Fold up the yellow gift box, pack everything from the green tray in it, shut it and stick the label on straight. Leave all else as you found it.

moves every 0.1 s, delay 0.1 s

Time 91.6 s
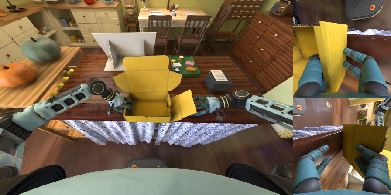C553 R559613317409541504459409502063t518460631i519540631m481540631r481460631e627556248 L475624321549587497413549505004t518510627i519489628m481490629r481509625e390576272 E499554

R449489501500500503500
R462493501500500502500
R480497500
hold
hold
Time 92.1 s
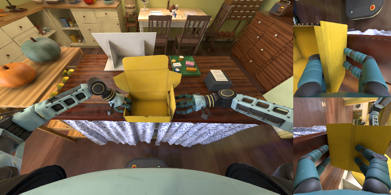C553 R541609317407536505464407502063t518460631i519540631m481540631r481460631e626558253 L475624321550587497413550505004t518510627i519489628m481490629r481509625e391576272 E499554

hold
hold
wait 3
R489498500500500492500
R480496500499500484500 Lt500482490m500536475r500472483
R476496500499500479500
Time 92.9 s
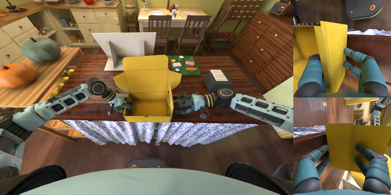C553 R539609317409540505460409502063t518460631i519540631m481540631r481460631e626558254 L475624321549587497413550505004t518510627i519490628m481490629r481509625e390576272 E499554

R479499500499500478500
R482503500499500477500
R484505501499500476500
R486506501499500476500i500501501m500500501e489491529
R488508501499500476500e487493530
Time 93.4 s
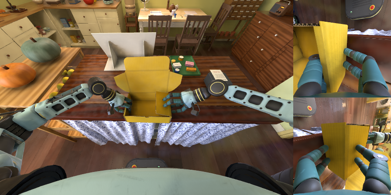C553 R532610318427568503432427504064t518460631i519540631m481540631r481460631e624557261 L475624321549587497413549505004t518510627i519489628m481490629r481509625e390576272 E499554

R490512500499500476500e484493532
R491515500499500477500t500505500r500505500
R493515500500500480500m500500499
R496511500500500485500t500505500i500500499m500501500r500505500
R498508500500500487500t500501500i500499500m500499500r500501500
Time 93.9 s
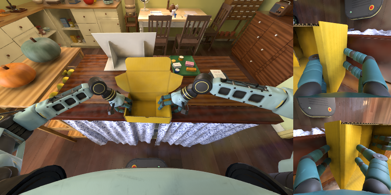C553 R529615318452588502413452505062t518464631i519542631m481542631r481463631e618554273 L475624321548588497413548505004t518510627i519489628m481490629r481509625e391576273 E499554

R498506500500500487500t500505499i500490499m500490499r500508499
R498506500499500487500t500506499r500509499
R498505500499500487500i500489499m500489499r500509499
R499505499499500488500t500505500i500493500m500494500r500508499
R499505499500500489500i500496500
